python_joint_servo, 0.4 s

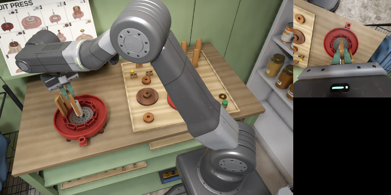R joints -57 43 61 0 76 34, 438 467 254, 0 0 -100, -39 92 0, 11. Torso joints 544. Base. Camera -163 300 833, 64 -14 -75, -27 -96 -5
arm.servo_j([-1.000, 0.754, 1.057, -0.003, 1.332, 0.596])
arm.gripper.move(0.011)
torso.move(0.544)
base.move(0.000, 0.000, 0.000)

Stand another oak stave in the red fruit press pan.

arm.servo_j([-1.026, 0.908, 0.800, 0.001, 1.433, 0.718])
arm.gripper.move(0.000)
